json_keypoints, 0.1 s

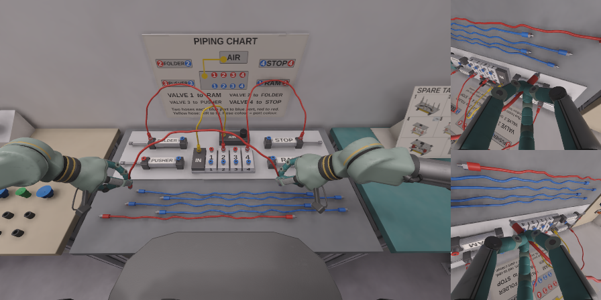R 410 -170 172, 35 46 -81, 30 77 57, 0, tips 0 -5 143, 8 0 147, -7 0 148. L 399 299 169, 34 -39 -86, -48 71 -51, 0, tips 0 4 142, 7 -1 147, -8 -1 147. Base. Head 0 50. Camera 101 1 671, 64 0 -77, 0 -100 0
{"right": {"points": [368.3, -225.7, 270.1, 407.1, -177.6, 166.7, 413.2, -162.3, 178.1], "thumb": [0.0, -5.1, 142.7], "index": [7.8, -0.1, 147.1], "middle": [-7.0, 0.3, 147.6]}, "left": {"points": [359.0, 345.6, 272.4, 394.5, 306.2, 164.3, 404.1, 291.9, 174.5], "thumb": [0.0, 3.7, 142.4], "index": [7.1, -0.8, 147.3], "middle": [-7.9, -1.0, 147.0]}, "base": [0.0, 0.0, 0.000], "head": [0.000, 0.874]}

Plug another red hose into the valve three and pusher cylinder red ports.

{"right": {"points": [367.6, -196.3, 255.0, 409.1, -143.7, 150.9, 427.3, -106.1, 194.8], "thumb": [0.0, 15.3, 128.2], "index": [-29.4, -16.9, 113.0], "middle": [31.3, -18.0, 112.2]}, "left": {"points": [358.0, 367.8, 260.9, 394.9, 325.0, 151.0, 424.1, 291.6, 189.6], "thumb": [0.0, -15.7, 128.7], "index": [-29.9, 17.3, 112.4], "middle": [28.0, 16.0, 113.0]}}
